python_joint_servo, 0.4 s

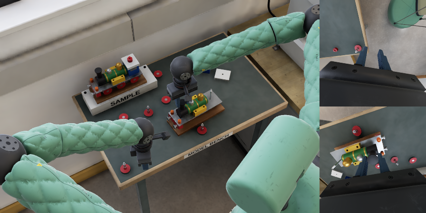R joints 96 58 -111 119 -95 75 -103, 662 -281 155, 0 0 -100, 27 96 0, 29. L joints 116 21 -130 127 93 -52 151, 555 11 172, 0 0 -100, -82 58 0, 31. Torso joints 799. Base. Camera -73 438 1552, 45 -37 -81, -67 -74 -4
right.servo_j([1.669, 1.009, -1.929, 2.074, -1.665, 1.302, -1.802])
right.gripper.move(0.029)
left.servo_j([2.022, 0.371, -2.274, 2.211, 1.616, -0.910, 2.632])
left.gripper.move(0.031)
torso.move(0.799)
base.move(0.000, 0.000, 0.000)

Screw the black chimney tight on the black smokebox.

right.servo_j([1.651, 1.008, -1.906, 2.074, -1.672, 1.320, -0.930])
right.gripper.move(0.019)
left.servo_j([2.022, 0.374, -2.271, 2.212, 1.616, -0.912, 2.631])
torso.move(0.798)
